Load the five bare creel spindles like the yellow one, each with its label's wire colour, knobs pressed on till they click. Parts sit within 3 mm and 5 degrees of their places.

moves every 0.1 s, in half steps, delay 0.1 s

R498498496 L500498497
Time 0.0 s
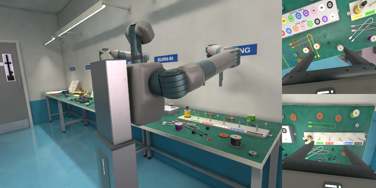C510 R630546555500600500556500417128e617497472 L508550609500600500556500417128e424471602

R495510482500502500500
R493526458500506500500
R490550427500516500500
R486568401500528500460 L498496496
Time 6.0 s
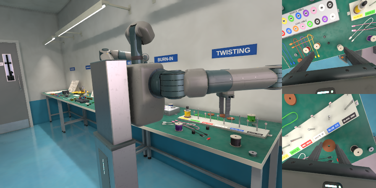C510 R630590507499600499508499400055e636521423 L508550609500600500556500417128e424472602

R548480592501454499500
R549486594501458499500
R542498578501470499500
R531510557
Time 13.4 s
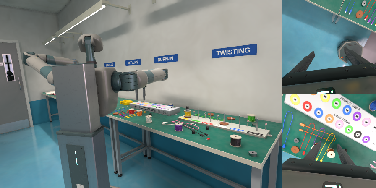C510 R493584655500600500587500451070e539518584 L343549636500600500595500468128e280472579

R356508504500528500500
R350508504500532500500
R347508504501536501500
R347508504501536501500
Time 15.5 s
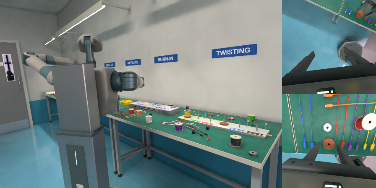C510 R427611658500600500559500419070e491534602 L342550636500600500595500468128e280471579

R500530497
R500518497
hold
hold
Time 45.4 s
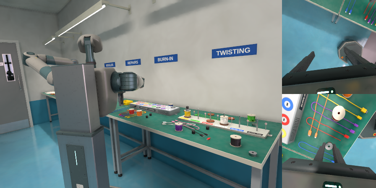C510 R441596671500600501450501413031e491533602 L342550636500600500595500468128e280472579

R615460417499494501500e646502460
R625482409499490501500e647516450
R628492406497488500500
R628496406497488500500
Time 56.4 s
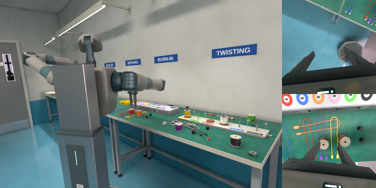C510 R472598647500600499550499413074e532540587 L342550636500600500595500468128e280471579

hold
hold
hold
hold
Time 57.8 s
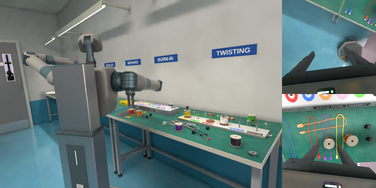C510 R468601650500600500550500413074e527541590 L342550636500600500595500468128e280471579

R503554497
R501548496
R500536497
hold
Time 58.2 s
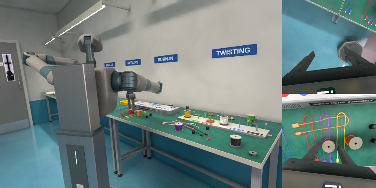C510 R468608650500600500550500413074e527545589 L343550636500600500595500468128e280472579

R501508499
hold
hold
R500500497500500500460
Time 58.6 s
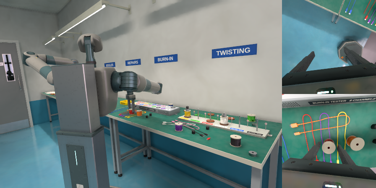C510 R468611650500600500550500413074e527547588 L342550636500600500595500468128e280471579

R500500497500500500460
R500500497500500500460
R500500497500500500490
R500500497499500501490
R500500497499500501490
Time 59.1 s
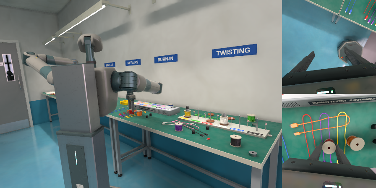C510 R468611650500600500550500413053e527547588 L343550636500600500595500468128e280471579

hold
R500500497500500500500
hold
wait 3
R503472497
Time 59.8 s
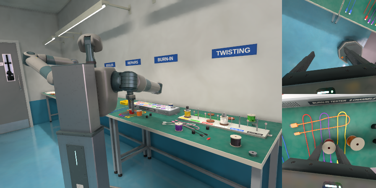C510 R468611650500600500550500413053e527547588 L343550636500600500595500468128e280472579

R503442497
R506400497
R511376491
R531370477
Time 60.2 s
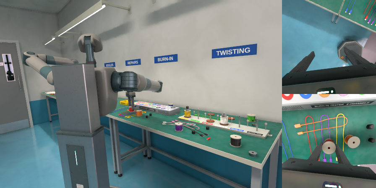C510 R468602650500600500550500413053e528543589 L343550636500600500595500468128e280472579

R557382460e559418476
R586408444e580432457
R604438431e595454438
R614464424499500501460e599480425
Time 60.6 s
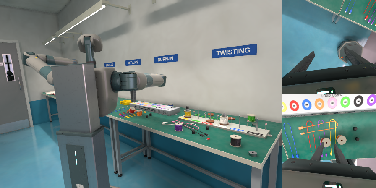C510 R477584644500600501550500413043e536531586 L342550636500600500595500468128e280472579

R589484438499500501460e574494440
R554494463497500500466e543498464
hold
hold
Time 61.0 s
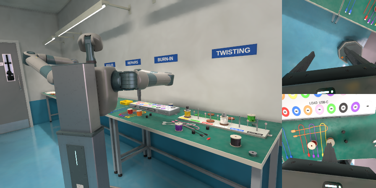C510 R490582635499600500550501413000e549528576 L343550636500600500595500469128e280471579

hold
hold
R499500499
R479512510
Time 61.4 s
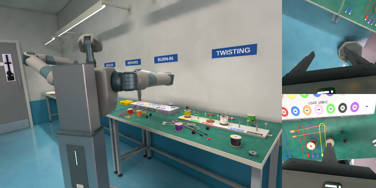C510 R491582635500600499550500413000e550528575 L342550636500600500595500468128e280472579

R454526528500500500540
R425544547500500500540
R404556560503500500540
R394566565503500500534
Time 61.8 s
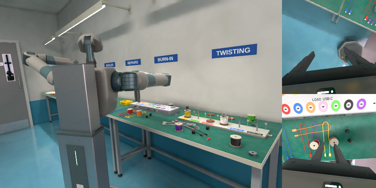C510 R483586640500600499550499413053e545530580 L343550636500600500595500468128e280472579

R398568563
R418560549
R441550535
R468532519
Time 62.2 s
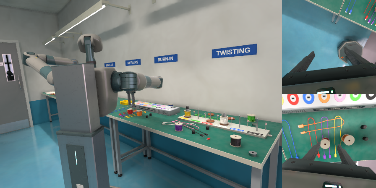C510 R468597650500600499550499413074e529535590 L342550636500600500595500468128e280472579

hold
R496504502
hold
hold
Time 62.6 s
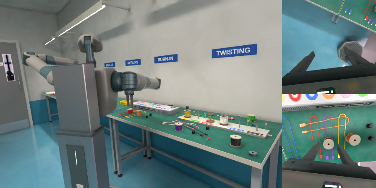C510 R465600652500600500550500413074e525537591 L343550636500600500595500468128e280472579

hold
R497514497
R497532497
R497548497
R500554497
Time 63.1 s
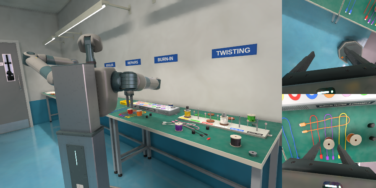C510 R464602652500600500550500413074e525538591 L342550636500600500595500468128e280472579

R501548499
R501536499
R500520497
hold
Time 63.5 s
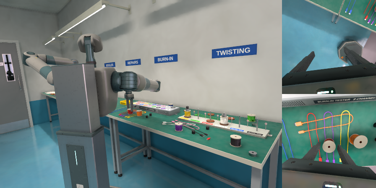C510 R464610652500600500550500413074e524542591 L343550636500600500595500468128e280472579

R503502497
R503500497
R503500497500500500460
R500498497500500500460
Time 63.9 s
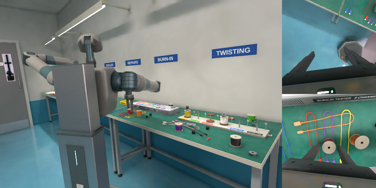C510 R464611652500600500550500413074e524543591 L342550636500600500595500468128e280472579

R500498497500500500460
R500498497500500500490
R501498499500500500490
R501498499500500500490
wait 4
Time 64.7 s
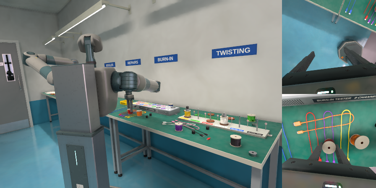C510 R464611652500600500550500413052e524543591 L343550636500600500595500468128e280472579

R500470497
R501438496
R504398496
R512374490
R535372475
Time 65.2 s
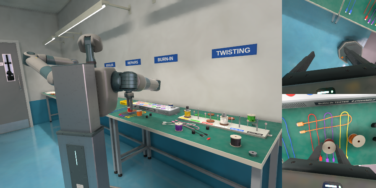C510 R464606652500600500550500413052e525539591 L343550636500600500595500468128e280472579

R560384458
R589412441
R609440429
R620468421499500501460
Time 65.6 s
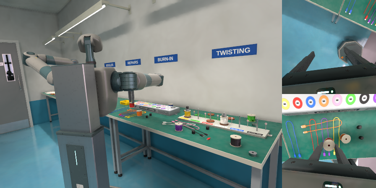C510 R472586647500600501550501413042e533529588 L342550636500600500595500468128e280472579

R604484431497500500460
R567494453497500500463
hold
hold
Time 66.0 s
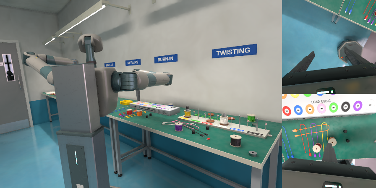C510 R488582636500600500550500413000e548528577 L343549636500600500595500468128e280472579

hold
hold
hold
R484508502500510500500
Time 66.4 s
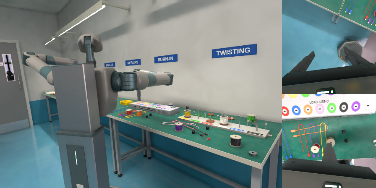C510 R489582636500600500550500413000e549528576 L342550636500600500595500469128e280472579

R465518508500520500500
R449528513500532500500
R445530514500540500540
R449528513501544501540
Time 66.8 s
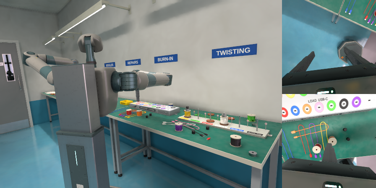C510 R485584637500600499542499409000e546529579 L343550636500600500595500468128e280472579

R452526512501546501540
R455524510503546500540
R454524511501546499500
R454526511501546499500
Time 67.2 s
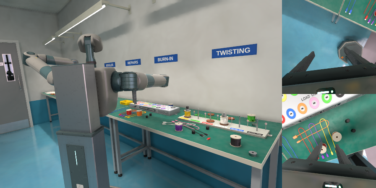C510 R477589639500600500519500402072e540532583 L343550636500600500595500468128e280472579

R452528512500546500500
R448532514501546501500
R445536514501544501500
R449538513501532501500
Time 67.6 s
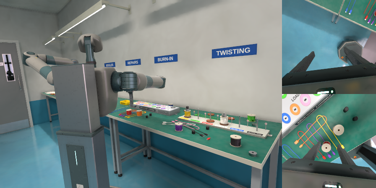C510 R469593642500600500493500400074e534535587 L342550636500600500595500468128e280472579

R461536509
R476526505
hold
hold
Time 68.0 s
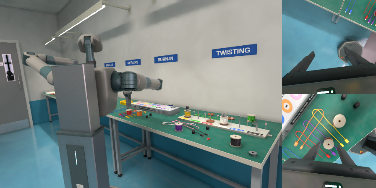C510 R462599644500600500479500402074e528539590 L342550636500600500595500468128e280472579

hold
R500498497500500500500
hold
R500500497
R501518499
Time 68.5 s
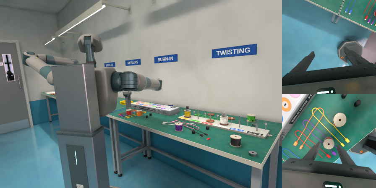C510 R462600644500600500479500402074e527539590 L343550636500600500595500468128e280472579

R500540497
R500564497
R500572497
R501562499
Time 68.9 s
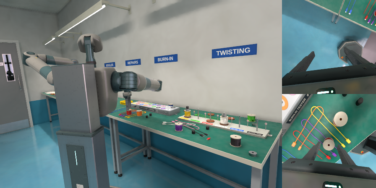C510 R462605644500600500479500402074e527542590 L343550636500600500595500468128e280472579

R501544499
R501524499
hold
hold
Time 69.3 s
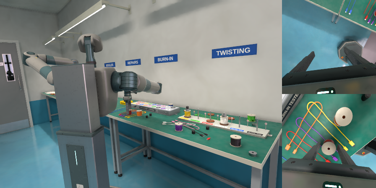C510 R462614644500600500479500402074e527547589 L343550636500600500595500468128e280472579

hold
R500500497500500500460
R500500497500500500460
R500500497500500500460
